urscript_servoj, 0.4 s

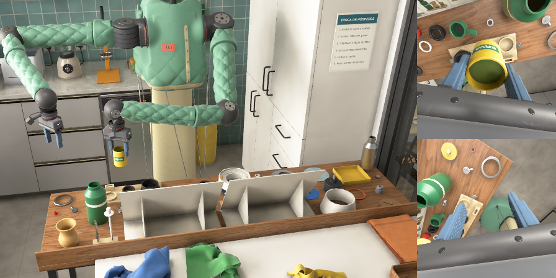R joints 80 98 -98 122 81 -74 75, 495 -620 1129, 0 0 -100, -77 -64 0, 68. L joints 60 -6 -79 89 59 -102 60, 592 -346 1096, -1 0 -100, -47 -88 0, 55. Torso joints 934. Base. Camera 2303 -352 2081, -85 20 -48, 23 97 1
servoj([1.4046, 1.7017, -1.7137, 2.1237, 1.4181, -1.2920, 1.3168]) # right
rq_move(97) # right
servoj([1.0481, -0.0996, -1.3707, 1.5537, 1.0312, -1.7826, 1.0491]) # left
rq_move(127) # left
set_torso([0.934])
set_base([0.000, 0.000, 0.0000])

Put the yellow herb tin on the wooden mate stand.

servoj([1.4050, 1.7000, -1.7132, 2.1239, 1.4179, -1.2933, 1.3186]) # right
servoj([0.9603, -0.1843, -1.4401, 1.4923, 0.9405, -1.7335, 1.1806]) # left
rq_move(150) # left
set_base([0.000, 0.000, -0.0001])
